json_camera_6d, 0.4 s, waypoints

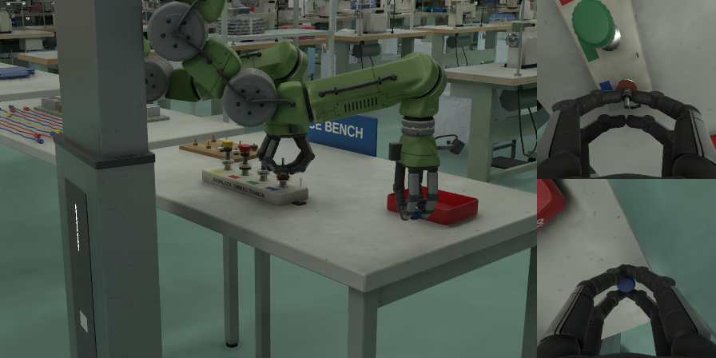R 274 62 1443, 1 97 25, 22 24 -95, 0, tips 19 -3 146, 18 3 147, -18 3 146, -18 -3 147. L 40 -10 1737, 1 97 26, 94 -9 33, 9, tips 18 12 130, 18 -12 130, -18 -8 128, -18 8 128. Base. Camera 1313, 0 -97 -25
{"right": {"position": [0.274, 0.062, 1.443], "rotation": [0.976, -0.060, 0.211, 0.220, 0.242, -0.945], "gripper": 0.000, "thumb": [0.019, -0.003, 0.146], "index": [0.018, 0.003, 0.147], "middle": [-0.018, 0.003, 0.146], "ring": [-0.018, -0.003, 0.147]}, "left": {"position": [0.040, -0.010, 1.737], "rotation": [-0.342, -0.238, 0.909, 0.940, -0.092, 0.329], "gripper": 0.009, "thumb": [0.018, 0.012, 0.130], "index": [0.018, -0.012, 0.130], "middle": [-0.018, -0.008, 0.128], "ring": [-0.018, 0.008, 0.128]}, "base": [0.000, 0.000, 0.000]}

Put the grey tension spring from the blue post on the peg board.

{"right": {"position": [0.274, 0.062, 1.443], "rotation": [0.976, -0.060, 0.211, 0.220, 0.242, -0.945], "gripper": 0.000, "thumb": [0.018, -0.001, 0.145], "index": [0.018, 0.000, 0.145], "middle": [-0.018, 0.000, 0.145], "ring": [-0.018, 0.000, 0.145]}, "left": {"position": [0.041, -0.064, 1.732], "rotation": [-0.346, -0.238, 0.907, 0.938, -0.094, 0.334], "gripper": 0.000, "thumb": [0.018, 0.010, 0.129], "index": [0.018, -0.009, 0.129], "middle": [-0.018, -0.007, 0.128], "ring": [-0.018, 0.008, 0.128]}, "base": [0.000, 0.000, 0.000]}
